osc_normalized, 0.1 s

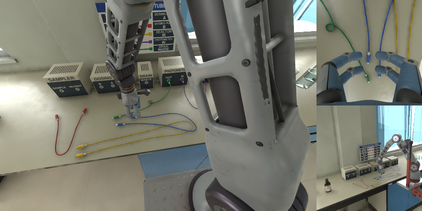R 698 236 58, -2 -6 -100, -100 6 1, 26, tips 19 -22 130, 18 21 130, -18 21 130, -18 -21 130. Base. Head -9 49. Camera 304 178 538, 65 -10 -75, -15 -99 0

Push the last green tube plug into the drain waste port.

[0.019, 0.123, -0.002, -0.003, 0.000, 0.079, 0.60, -0.003, -0.014, 0.011, 0.000, 0.027, 0.014, 0.000, 0.026, 0.014, 0.000, -0.026, 0.015, 0.000, 0.000, 0.000, 0.000, 0.000]
